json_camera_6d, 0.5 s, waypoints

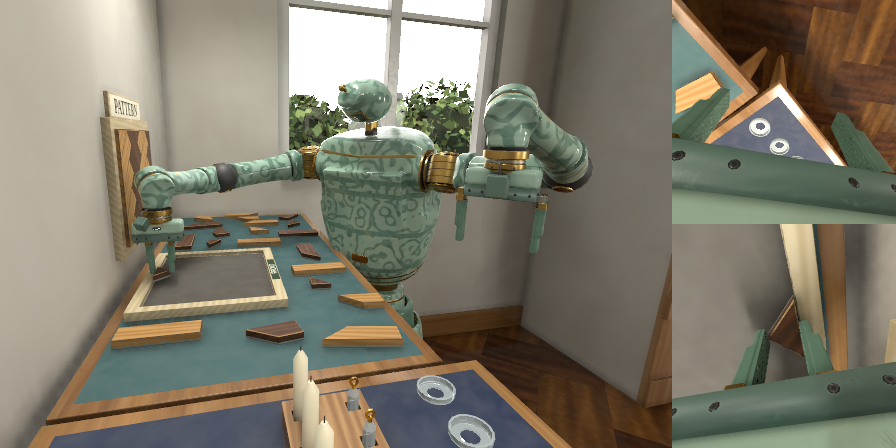R -438 110 943, -2 97 22, -96 4 -26, 33. L 276 26 647, -2 97 23, 83 15 -54, 110. Base. Camera 378, 3 -97 -23
{"right": {"position": [-0.438, 0.110, 0.943], "rotation": [0.264, 0.220, -0.939, -0.964, 0.042, -0.261], "gripper": 0.033}, "left": {"position": [0.276, 0.026, 0.647], "rotation": [0.563, -0.184, 0.806, 0.826, 0.146, -0.544], "gripper": 0.110}, "base": [0.000, 0.000, 0.000]}

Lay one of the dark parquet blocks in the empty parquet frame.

{"right": {"position": [-0.441, 0.118, 0.944], "rotation": [0.264, 0.219, -0.939, -0.964, 0.042, -0.262], "gripper": 0.024}, "left": {"position": [0.276, 0.026, 0.647], "rotation": [0.563, -0.184, 0.806, 0.826, 0.146, -0.544], "gripper": 0.110}, "base": [0.000, 0.000, 0.000]}
